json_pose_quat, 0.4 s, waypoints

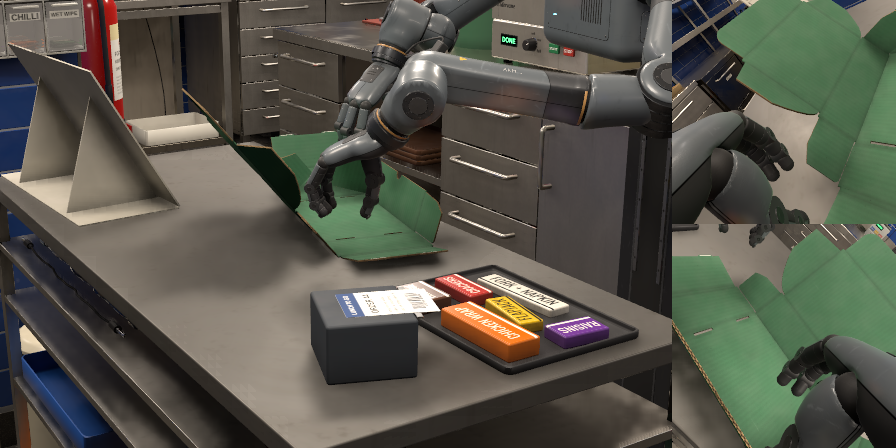R 487 -50 961, -12 -5 -99, 92 37 -13, 65, tips 17 6 124, 27 87 125, 6 88 125, -16 87 121. L 642 244 940, 0 -13 -99, -79 60 -8, 40, tips 17 -19 124, 26 -75 125, 6 -75 124, -15 -75 121. Base. Camera 1138 1726 1404, -29 -91 -30, -95 31 -1
{"right": {"position": [0.487, -0.050, 0.961], "rotation": [0.035, -0.560, -0.826, 0.056], "gripper": 0.065, "thumb": [0.017, 0.006, 0.124], "index": [0.027, 0.087, 0.125], "middle": [0.006, 0.088, 0.125], "ring": [-0.016, 0.087, 0.121]}, "left": {"position": [0.642, 0.244, 0.940], "rotation": [0.030, 0.441, -0.895, 0.060], "gripper": 0.040, "thumb": [0.017, -0.019, 0.124], "index": [0.026, -0.075, 0.125], "middle": [0.006, -0.075, 0.124], "ring": [-0.015, -0.075, 0.121]}, "base": [0.000, 0.000, 0.000]}

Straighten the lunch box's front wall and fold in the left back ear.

{"right": {"position": [0.487, -0.050, 0.886], "rotation": [0.034, -0.557, -0.828, 0.055], "gripper": 0.066, "thumb": [0.017, 0.005, 0.124], "index": [0.028, 0.087, 0.125], "ring": [-0.017, 0.087, 0.121]}, "left": {"position": [0.661, 0.237, 0.905], "rotation": [0.053, 0.493, -0.864, 0.083], "middle": [0.006, -0.076, 0.124], "ring": [-0.016, -0.076, 0.121]}, "base": [0.000, 0.000, 0.001]}
